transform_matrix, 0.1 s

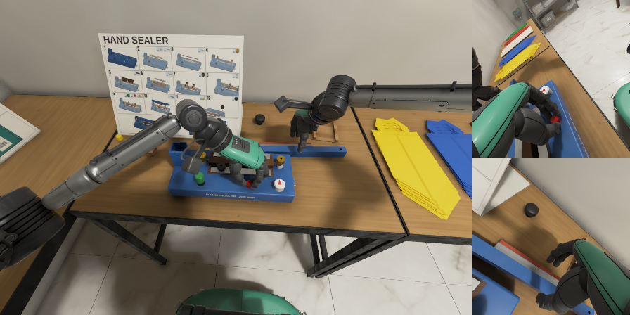R 572 -141 50, -14 -1 -99, 99 5 -14, 55, tips 15 12 124, 24 82 125, 7 82 125, -10 40 66, -22 40 59. L 410 0 63, -6 -7 -100, 0 100 -7, 7, tips 15 -35 124, 25 -55 126, 6 -58 125, -10 -43 56, -22 -42 51. Base. Head 4 43. Camera 152 6 494, 61 6 -79, 8 -100 -1
right matrix: -0.051 0.989 -0.138 0.572 0.999 0.051 -0.006 -0.141 0.001 -0.138 -0.990 0.050; gripper: 0.055; thumb: 0.015 0.012 0.124; index: 0.024 0.082 0.125; middle: 0.007 0.082 0.125; ring: -0.010 0.040 0.066; little: -0.022 0.040 0.059
left matrix: -0.998 0.000 -0.060 0.410 0.004 0.998 -0.066 0.000 0.060 -0.066 -0.996 0.063; gripper: 0.007; thumb: 0.015 -0.035 0.124; index: 0.025 -0.055 0.126; middle: 0.006 -0.058 0.125; ring: -0.010 -0.043 0.056; little: -0.022 -0.042 0.051
base: 0.000 0.000 0.000
head: 0.077 0.746

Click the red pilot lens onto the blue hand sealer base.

right matrix: -0.051 0.989 -0.138 0.573 0.999 0.051 -0.006 -0.141 0.001 -0.138 -0.990 0.050; gripper: 0.056; middle: 0.007 0.083 0.125; little: -0.021 0.040 0.059
left matrix: -0.998 0.000 -0.060 0.411 0.004 0.998 -0.066 0.000 0.060 -0.066 -0.996 0.063; gripper: 0.009; thumb: 0.015 -0.033 0.124; index: 0.025 -0.056 0.126; middle: 0.006 -0.059 0.125; ring: -0.010 -0.043 0.055; little: -0.021 -0.041 0.051
